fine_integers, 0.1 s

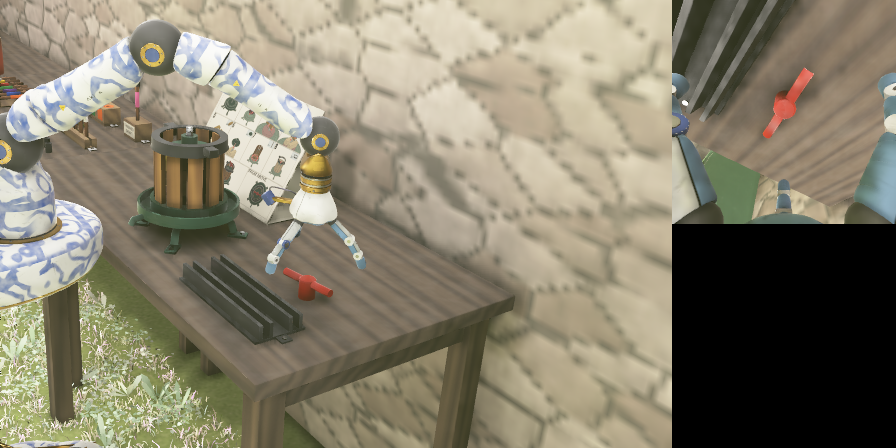R 507 -340 84, -1 1 -100, 98 18 0, 142, tips 0 -103 132, 90 52 133, -90 52 133. Base. Camera -359 -1486 764, 58 72 -39, 80 -60 8
50713,-34045,8361,-20013,-24032,-105,14210,0,-10338,13160,8983,5174,13279,-9005,5161,13292,0,0,0

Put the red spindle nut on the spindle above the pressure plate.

50859,-34056,8015,-20027,-24102,-89,14210,0,-10378,13160,8999,5200,13267,-9042,5208,13254,-8,-14,-1
